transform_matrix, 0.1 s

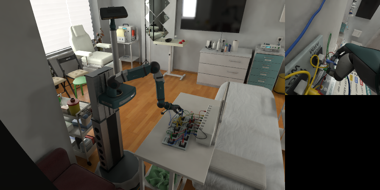R 522 379 915, 87 2 -50, -2 100 0, 1, tips 19 35 106, 19 57 108, 7 45 62. Base. Camera 1026 -962 1915, -51 71 -49, 82 57 -3
matrix: -0.496 -0.017 0.868 0.522 -0.005 1.000 0.016 0.379 -0.868 0.004 -0.496 0.915; gripper: 0.001; thumb: 0.019 0.035 0.106; index: 0.019 0.057 0.108; middle: 0.007 0.045 0.062
base: 0.000 0.000 0.000

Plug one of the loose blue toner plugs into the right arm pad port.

matrix: -0.496 -0.018 0.868 0.522 -0.006 1.000 0.018 0.380 -0.868 0.004 -0.496 0.912; gripper: 0.000; thumb: 0.020 0.041 0.103; index: 0.020 0.050 0.105
